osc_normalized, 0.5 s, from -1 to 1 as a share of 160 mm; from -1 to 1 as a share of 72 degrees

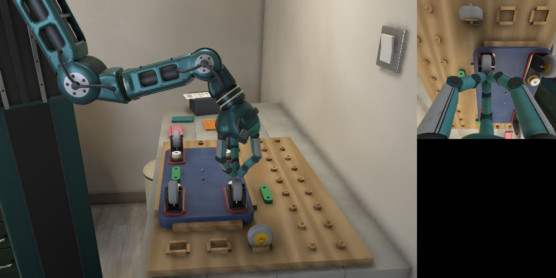R 376 330 937, 0 0 -100, -89 -46 0, 1, tips 0 -10 151, 7 4 152, -7 4 152. Base. Camera 922 -137 1323, -75 53 -40, 59 81 -1

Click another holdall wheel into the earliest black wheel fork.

[0.063, -0.039, -0.027, 0.000, 0.000, -0.007, 0.95, 0.000, 0.007, 0.001, 0.000, 0.000, 0.000, 0.000, 0.000, 0.000, 0.000, 0.000, 0.000]
